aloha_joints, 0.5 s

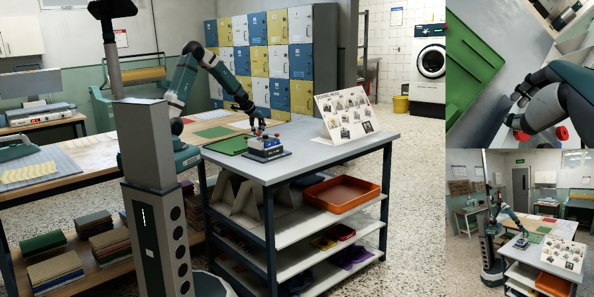R joints 14 22 117 4 0, 583 -113 115, 0 0 -100, 97 -24 -1, 21, tips 16 29 124, 24 65 125, 6 65 125. Torso joints 641. Base. Camera -1038 -1168 624, 74 60 -29, 61 -79 -8
[0.242, 0.379, 2.044, 0.078, 0.003, 0.22, 0.016, 0.029, 0.124, 0.024, 0.065, 0.125, 0.006, 0.065, 0.125, 0.641, 0.000, 0.000, 0.000]

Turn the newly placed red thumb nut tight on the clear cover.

[0.284, 0.323, 2.134, 0.036, -0.006, 0.23, 0.016, 0.029, 0.125, 0.023, 0.065, 0.125, 0.006, 0.065, 0.125, 0.641, 0.000, 0.000, 0.000]
